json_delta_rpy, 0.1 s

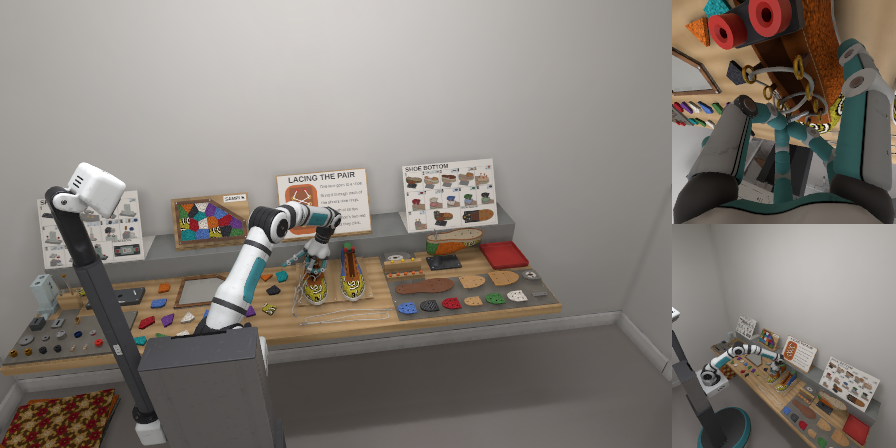R 581 -262 115, -8 40 -91, -93 -35 -8, 0, tips 0 -8 133, 89 -29 145, 6 8 133, -5 2 132, -100 -32 140. Base. Camera -833 -279 1203, 85 -6 -53, -10 -99 -5

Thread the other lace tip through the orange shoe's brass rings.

{"arm": {"position": {"x": 0.5, "y": 0.0, "z": -0.1}}}
